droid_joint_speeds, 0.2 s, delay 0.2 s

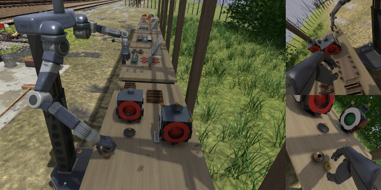R joints -67 -30 87 72 69 -58 -75, 355 -403 41, 0 1 -100, 87 49 0, 47, tips 15 16 124, 23 78 125, 7 78 125, -10 40 66, -22 39 59. L joints 90 87 -102 88 126 -75 -90, 363 382 305, 0 0 -100, -17 98 0, 15, tips 15 -32 124, 24 -62 126, 7 -62 125, -10 -40 66, -22 -39 60. Torso joints 820. Base. Camera 553 -1158 841, 0 87 -48, 100 3 5

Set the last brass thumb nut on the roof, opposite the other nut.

[-0.01, 0.00, 0.00, -0.01, 0.00, 0.00, 0.00, 0.51, 0.000, 0.000, 0.000, 0.000, 0.000, 0.000, 0.000, 0.000, 0.000, 0.000, 0.000, 0.000, 0.000, 0.000, 0.000, -0.01, 0.00, 0.00, 0.00, 0.00, 0.00, 0.00, 0.84, 0.000, 0.000, 0.000, 0.000, 0.000, 0.000, 0.000, 0.000, 0.000, 0.000, 0.000, 0.000, 0.000, 0.000, 0.000, 0.000, 0.000, 0.000, 0.00]
